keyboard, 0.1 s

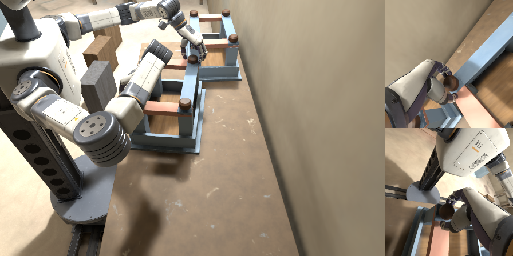R -209 601 702, 0 100 0, -93 0 38, 52, tips 15 13 124, 23 81 126, 7 80 125, -10 40 64, -22 39 58. L -4 602 975, 0 100 1, -94 -1 35, 53, tips 15 -13 124, 24 -80 126, 6 -81 126, -10 -41 63, -22 -40 57. Camera 821, -1 73 68, 100 1 0

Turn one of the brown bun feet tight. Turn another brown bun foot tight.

R> d1 q10 ring 0 0 1 L> f1 q11 x1 little 0 0 1
